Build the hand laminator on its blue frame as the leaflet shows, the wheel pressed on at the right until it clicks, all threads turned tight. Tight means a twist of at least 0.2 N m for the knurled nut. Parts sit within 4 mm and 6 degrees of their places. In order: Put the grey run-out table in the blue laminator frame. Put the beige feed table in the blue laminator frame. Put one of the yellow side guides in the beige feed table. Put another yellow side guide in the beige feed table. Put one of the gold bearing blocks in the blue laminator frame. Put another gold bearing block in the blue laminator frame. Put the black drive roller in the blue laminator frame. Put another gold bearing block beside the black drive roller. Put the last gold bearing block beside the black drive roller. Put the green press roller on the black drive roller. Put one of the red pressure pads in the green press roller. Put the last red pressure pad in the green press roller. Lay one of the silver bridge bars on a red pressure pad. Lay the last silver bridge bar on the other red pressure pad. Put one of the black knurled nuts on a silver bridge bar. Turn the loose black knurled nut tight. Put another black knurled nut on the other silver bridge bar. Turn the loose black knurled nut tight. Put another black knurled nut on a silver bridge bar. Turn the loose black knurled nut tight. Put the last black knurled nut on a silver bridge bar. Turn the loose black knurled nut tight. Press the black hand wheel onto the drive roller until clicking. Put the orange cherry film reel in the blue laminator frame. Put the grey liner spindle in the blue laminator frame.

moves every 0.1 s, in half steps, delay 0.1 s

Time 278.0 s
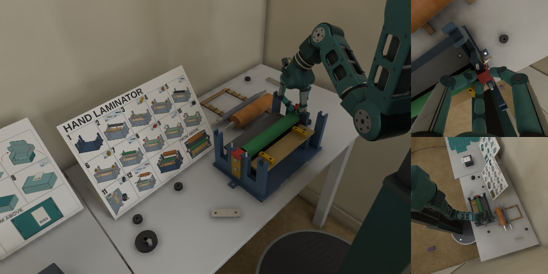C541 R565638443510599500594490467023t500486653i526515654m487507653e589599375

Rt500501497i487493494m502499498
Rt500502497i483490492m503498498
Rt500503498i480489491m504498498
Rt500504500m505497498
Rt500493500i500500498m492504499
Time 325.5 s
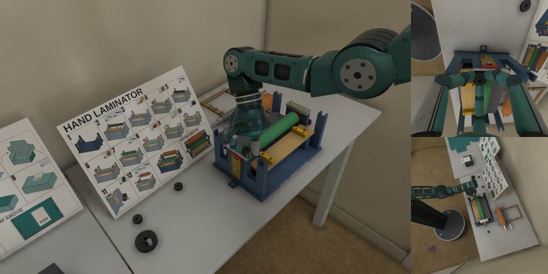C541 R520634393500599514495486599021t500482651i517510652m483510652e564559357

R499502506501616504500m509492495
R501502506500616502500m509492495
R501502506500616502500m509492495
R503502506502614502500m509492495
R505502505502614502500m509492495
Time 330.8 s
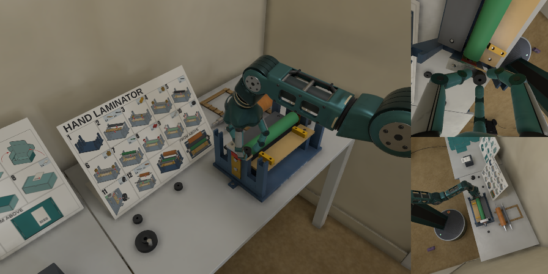C541 R520634393508599490562487423033t500475653i521512653m478512653e576575342

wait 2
R500500498500504500500t500502500i498499500m501499500
R500500498500510500500t500506500i495497500m505497500
R500498498500520500500
R500498498500536500500t500505500m505497500
R502500498498570498500t500503498i497498498m503498498
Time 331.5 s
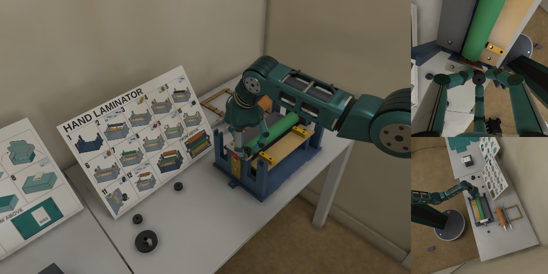C541 R520634393507599489553487416025t500478653i518510653m482510653e575575342

R501500496498602498500t500506497i493496496m506497497
R501500496500616500500t500508496i491495495m507496496
R502500498500618500500t500510496i491495495m507496496
R502500498500620498500
R500498498500620498500
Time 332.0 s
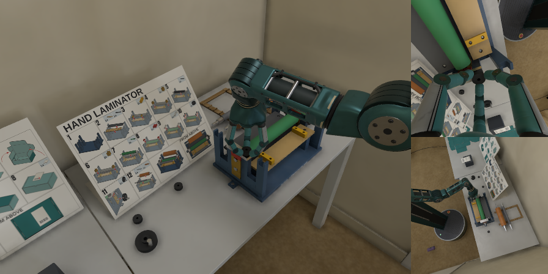C541 R519634393494599487462486409022t500479653i516509652m485509651e568569345

R499498496500620498500
R499498496498620498500
R498498498498618500500i492495496
R498498498498618500500
R498498498498618500500
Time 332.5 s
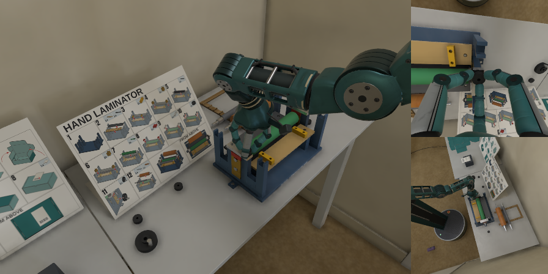C541 R519634393486599500401486494022t500479653i516509651m485509651e560559353

R498498498498620500500
R498498498498620500500
R498498500498618502500
R498498500498618502500
R498498500500620502500
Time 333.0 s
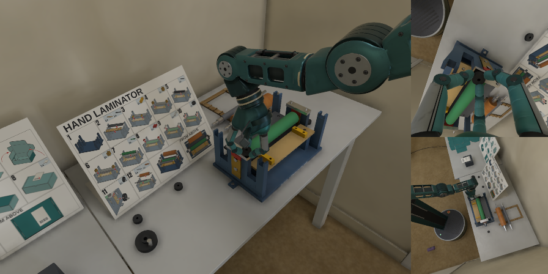C541 R520634393493599512450486586022t500479653i516509651m484509651e562556358

R498498500500620502500
R500498500500618502500
R500498502500618502500t500509496i492495496m507495497
R500498500500618500500i492495496m506495497
R500498500500618500500i492495496m506495497
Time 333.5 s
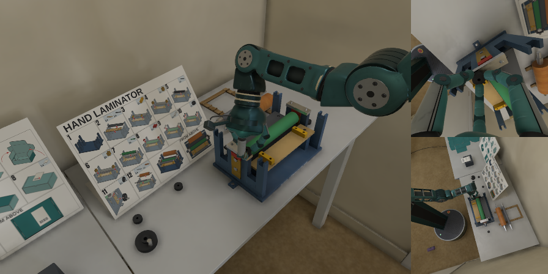C541 R520634393508599512555486583022t500479652i516509652m484509651e571567353

R502498500500620502500i492494496m507494496
R502498500500620502500i492494496m507494496
R502498500502618500500i492494496m506495496
R500498500502618500500i492494496m506495497
R498498500502610502500i492494496m506495497
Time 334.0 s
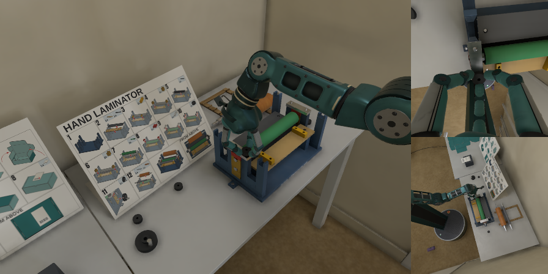C541 R520634393514599498598486488022t500479652i516509652m484509651e577574345

R498498500500570502500i492494496m506495497
R498498500m506494496
Rt500507497i493495497m505495498
Rt500506497i495496497m503496498
Rt500505498i496497498m503497499
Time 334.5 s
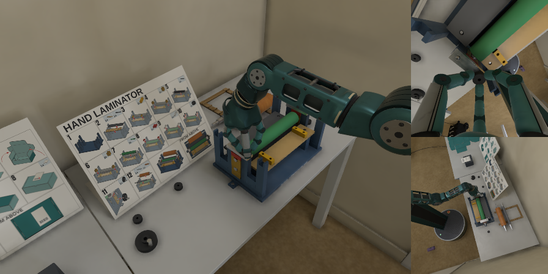C541 R520634393511599493585487449022t500480652i517510652m484509652e577575343

R498496500500496500500t500502499i498499499m501499499
R500496500500490500500t500499500i500500499m500500499
R500496500500480500500t500498500i501500500m499501500
R502498498500464500500t500498500i501501500m499501500
R504500497500430498500t500497500i502501500m498501500
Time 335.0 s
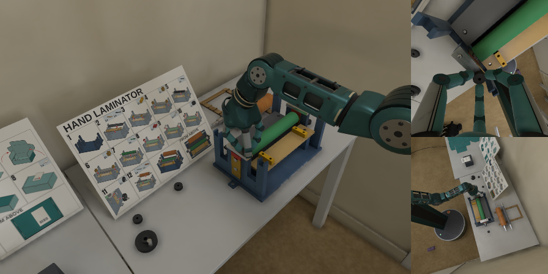C541 R520633393512599495592487463026t500478652i518511652m482510652e577575344

R506502497500398498500i502501500m498501500
R504502499500384500500
R500500502498380500500
R498500502498380500500i501501500
R498500502498382500500m499500500
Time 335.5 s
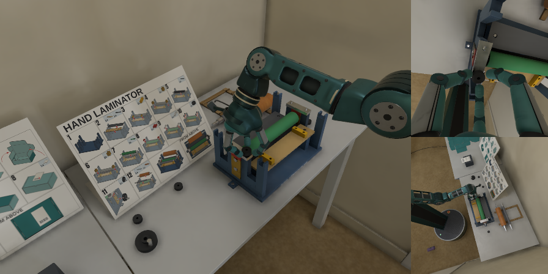C541 R520633393511599509579486560030t500476652i520512652m481511652e573569351

R500500500500382500500i501501500m498501500
R498498500500382500500t500499500
R498500500500382500500
R498500500498380500500m499501501
R500500500498380498500
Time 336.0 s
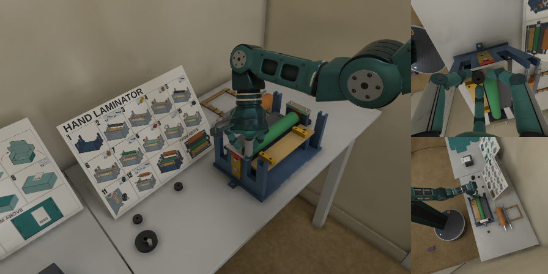C541 R520634393497599514482486597033t500475652i521512652m479512652e564558358

R500498500500382498500i501500500
R498498498500382500500
R498498498500382500500
R499500496500380500500
R500502498502382500500
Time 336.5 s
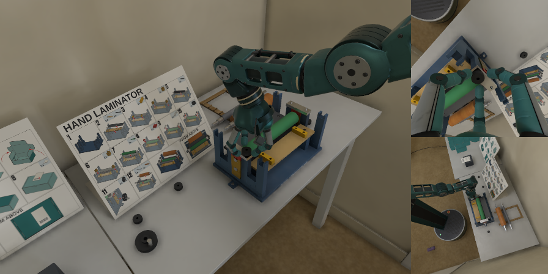C541 R519633393486599503405486527034t500475652i522513652m478513653e559556355

R500500498502382500500
R500500498500382500500
R500502498500380500500
R500500500502380500500
R502500500502382500500
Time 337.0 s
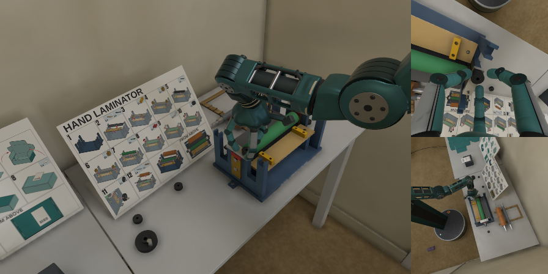C541 R519634392491599489433486427034t500475652i522513652m478513653e565567346

R502500498500382500500
R502502498500382502500
R502502500500382502500
R500502502500382500500
R499500504500390500500
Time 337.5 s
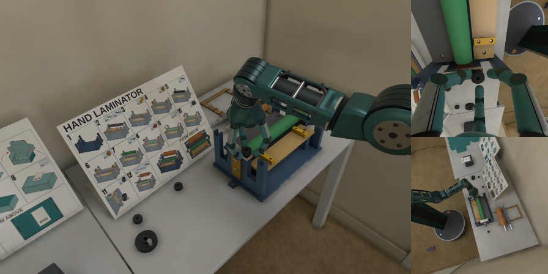C541 R520634392506599487535486408034t500474652i522513652m478513653e574574342

R499500504502430502500
hold
R502500500500496500500
hold
hold
R500500500500504500500t500502500i498499500m503498500
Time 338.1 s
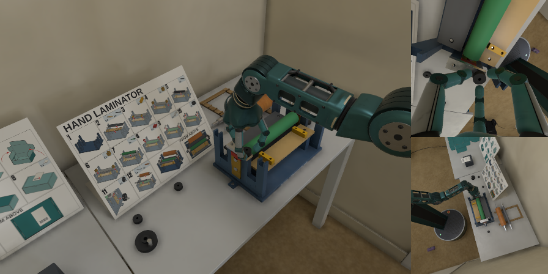C541 R519634393509599490562487423034t500474652i522513652m478513653e576575342

R500500500500510500500t500505500i496498500m505497500
R500500500500522500500
R502500498500538500500t500505500i496498500m504498500
R501500496498570500500t500501500m503498499
R503500495498600500500t500504498i494497497m506496497
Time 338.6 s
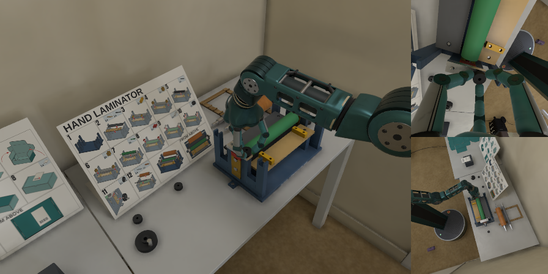C541 R519634393506599488543486411025t500479653i518511653m483510653e574574342

R504502497500616500500t500509496i490494495m510494495
R502500498500620498500t500510495
R502500498500620498500t500510496
R502500498500618498500
R502500498500618498500i492495496
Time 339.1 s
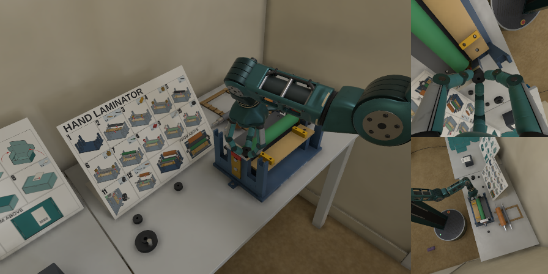C541 R519634393491599489442486420022t500478652i517510652m486508651e566567346

R500500498498618498500
R499498496498618500500
R499498496498620500500
R499500496498620500500i493495496m507494495
R499498496498618500500i493495496m507494495
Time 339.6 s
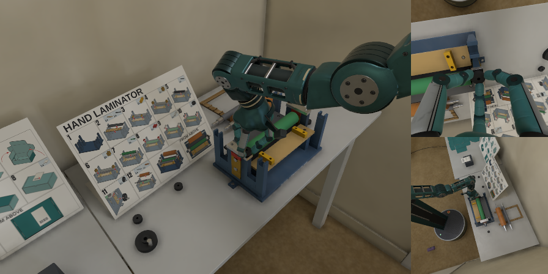C541 R519634393486599503402486516022t500478652i517510651m485508652e559557355

R498498498498618500500i493495497m507494496
R498498498498618500500i493494496m508493496
R498498498500620502500i493494496m508493496
R498500498500620502500i493494496m508493496
R498498500500618502500i493494496m508493495
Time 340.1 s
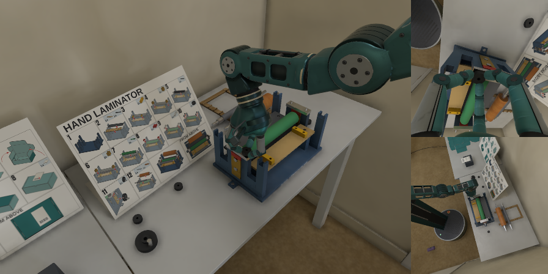C541 R520634393496599514471486595022t500479652i517510651m485509652e564558358

R498498500500618502500i493494496m507493495
R498500500500618502500i493494496m507493495
R498500500500620502500i493494496m507493496
R498498500500618502500i493494496m507493496
R500498500500618502500i493494496m507493496
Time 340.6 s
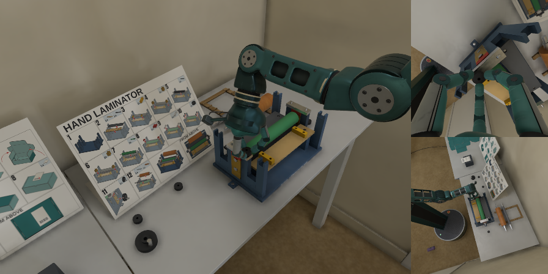C541 R520634393510599510572486568022t500479652i517510652m485509651e573569351

R500500500500620500500i493494496m507493496
R500500500502620500500i493494496m507493496
R498500500502618500500i493494496m506493496
R496500503502610502500i493494496m506493496
R496500503502570502500t500510496i493494497m506493497
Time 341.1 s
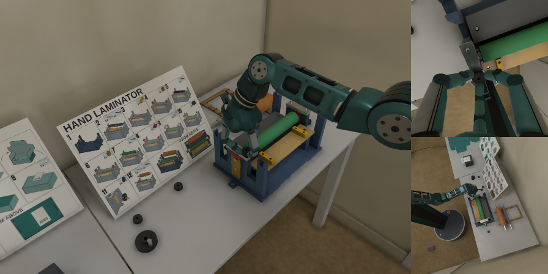C541 R520634393513599495593486467022t500479652i517510652m485509651e577575344

Ri493494496m507492496
R498498502500504500500i493494496m507492496
Ri492493496m507492496
R498500502i492494496m507492496
Ri493494496m507492495
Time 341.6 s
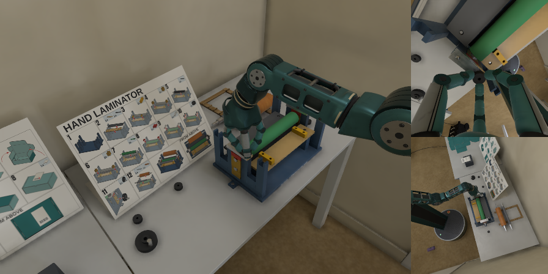C541 R520634393511599493584487448022t500480652i517510652m485509652e577575343

R498498500500498500500t500507497i494495497m506494497
R498498500500494500500t500502499i498498499m502498499
R498498502500490500500t500499500i501500500m499500500
R500496500500478500500m499501500
R502498498498462498500t500498500i502501500m499501500
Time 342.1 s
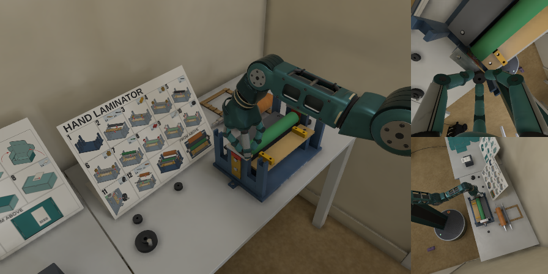C541 R519634393511599494587487452024t500479652i518510652m483510652e577575343

R504500497498428498500t500497500i502501500m499501500
R504502499500398498500t500497500i503501500m498501500
R504502499500384500500i501501500
R502500500498382500500m498501500
R500500502498380500500i501500500m497502500
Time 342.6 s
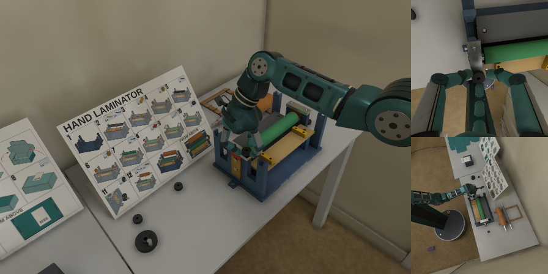C541 R520634393513599505594486530030t500476652i520512652m481511652e575571349

R498500502498380500500
R498500500498382500500
R498498500500382500500t500499500
R498498500500380500500i501500500
R498500500500380500500
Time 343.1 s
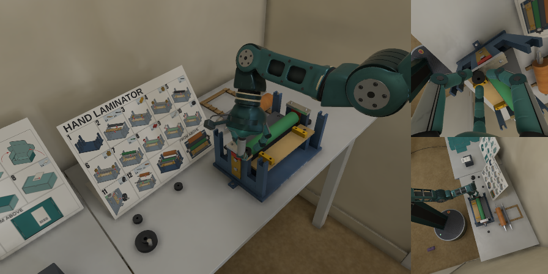C541 R520634393501599514515486598033t500475652i521512652m479512652e566561357

R500500498500382498500
R500498498500382498500
R498498498500382500500
R498500498500382500500
R498500498500380498500
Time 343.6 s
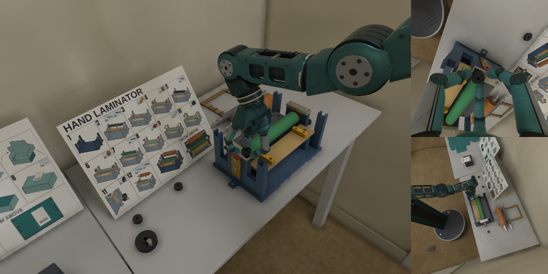C541 R519634393488599508419486557033t500475652i522512652m478512652e559555356

R500500498500380498500
R500500498500382500500
R500502498502382500500
R500500498502382500500
R502500498500382500500
